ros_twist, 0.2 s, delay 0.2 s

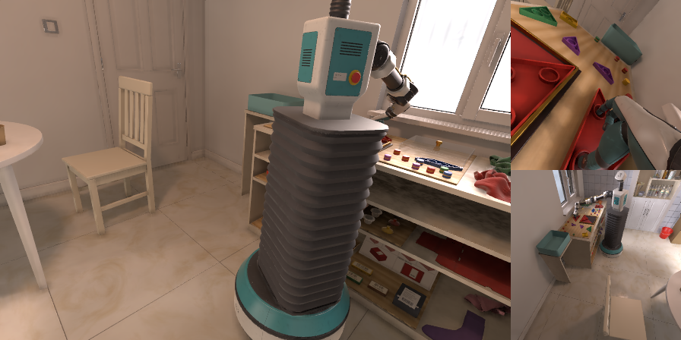R 370 -663 827, 2 1 -100, 93 37 2, 57, tips 15 -3 124, 15 96 125, 6 44 74, -10 40 66, -21 39 60. Base. Camera -837 589 1215, 85 -35 -40, -35 -93 7

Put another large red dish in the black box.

twist: {linear: {x: 0.000, y: 0.000, z: 0.000}, angular: {x: 0.00, y: 0.00, z: 0.00}}
gripper: {position: 0.050}
thumb: {thumb_x: -0.001, thumb_y: 0.027, thumb_z: 0.000}
index: {index_x: 0.000, index_y: -0.030, index_z: 0.000}
middle: {middle_x: 0.000, middle_y: 0.000, middle_z: 0.000}
ring: {ring_x: 0.000, ring_y: 0.000, ring_z: 0.000}
little: {little_x: 0.000, little_y: 0.000, little_z: 0.000}
cmd_vel: {linear: {x: 0.000, y: 0.000}, angular: {z: 0.00}}
